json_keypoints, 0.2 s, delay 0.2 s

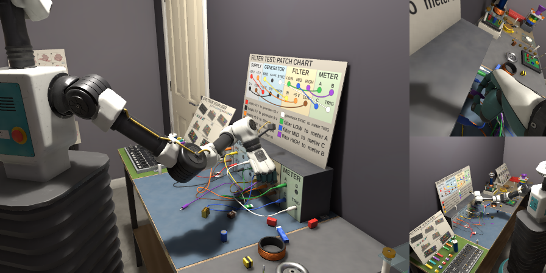R 365 -647 99, 28 -8 -96, -77 -61 -17, 0, tips 18 36 106, 19 56 108, 7 45 62, -10 44 56, -22 42 50. Base. Camera -703 -717 637, 91 27 -32, 27 -96 -3
{"arm": {"points": [332.4, -636.6, 214.1, 373.2, -640.5, 100.8, 357.7, -652.7, 97.4], "thumb": [18.5, 35.7, 105.9], "index": [18.6, 56.0, 107.7], "middle": [6.8, 45.2, 62.4], "ring": [-10.4, 43.6, 55.7], "little": [-22.3, 41.8, 50.3]}, "base": [0.0, 0.0, 0.000]}

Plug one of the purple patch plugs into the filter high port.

{"arm": {"points": [339.3, -644.3, 214.7, 380.3, -648.5, 101.6, 364.8, -660.7, 98.2], "thumb": [21.1, 49.4, 98.6], "index": [22.0, 42.2, 98.4], "middle": [6.8, 45.7, 61.8], "ring": [-10.2, 43.7, 55.3], "little": [-21.8, 42.1, 50.1]}, "base": [-0.2, 0.1, -0.001]}
